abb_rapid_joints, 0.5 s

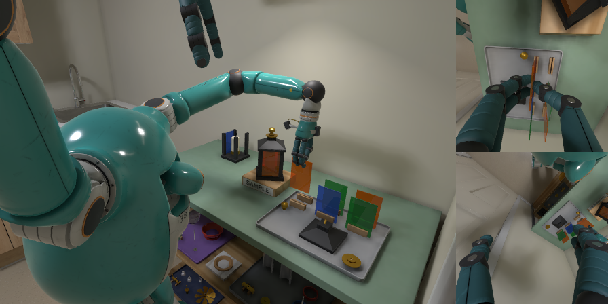R joints -6 146 82 88 -38 115 152, 238 -178 550, 25 0 -97, 0 100 0, 126, tips 0 -75 146, 12 74 147, -12 74 147. L joints 105 65 -86 86 -70 88 91, 510 235 188, -5 -4 -100, 65 75 -7, 0, tips 0 8 145, 12 -6 147, -12 -7 146. Torso joints 478. Base. Camera 279 -582 561, -2 92 -38, 100 2 0
T_ROB_R: MoveAbsJ [-6.0,146.3,82.3,87.5,-37.6,115.4,151.8], vmax, fine, tool0;
T_ROB_R: g_MoveTo 126.1;
T_ROB_R: Set_thumb [0.0,-74.9,145.6];
T_ROB_R: Set_index [11.5,73.6,146.7];
T_ROB_R: Set_middle [-11.5,73.6,146.7];
T_ROB_L: MoveAbsJ [104.9,64.7,-86.0,86.1,-70.3,87.6,91.2], vmax, fine, tool0;
T_ROB_L: g_MoveTo 0.0;
T_ROB_L: Set_thumb [0.0,8.0,145.1];
T_ROB_L: Set_index [11.5,-6.3,146.7];
T_ROB_L: Set_middle [-11.5,-7.0,146.1];
Set_torso [477.6];
Set_base [0.0,0.0,0.0];

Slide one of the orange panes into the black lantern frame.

T_ROB_L: MoveAbsJ [109.7,79.3,-82.3,101.2,-65.5,94.1,94.8], vmax, fine, tool0;
T_ROB_L: Set_thumb [0.0,-7.2,137.0];
T_ROB_L: Set_index [11.5,6.6,140.5];
T_ROB_L: Set_middle [-11.5,4.1,141.2];
Set_base [-0.2,-0.1,0.0];
